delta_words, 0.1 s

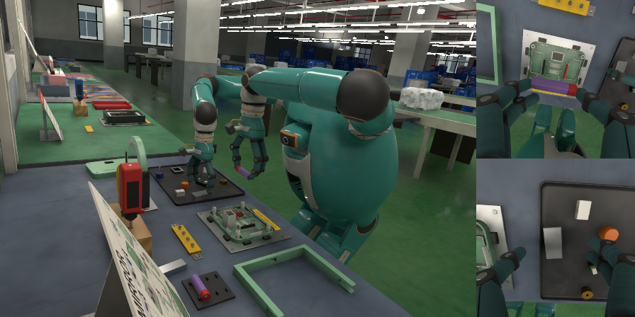R -83 425 992, -1 100 0, -59 0 80, 88, tips 0 -52 146, 12 53 147, -12 53 147. L 49 301 832, -1 100 0, -62 -1 78, 55, tips 0 37 145, 12 -40 147, -12 -31 146. Base. Camera 483, 3 31 95, 100 -9 0

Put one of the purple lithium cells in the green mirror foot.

R right 0 close 5t500502500i500496500m500496500 L down 32 close 15t500494499i500509499m500500500 B500500500
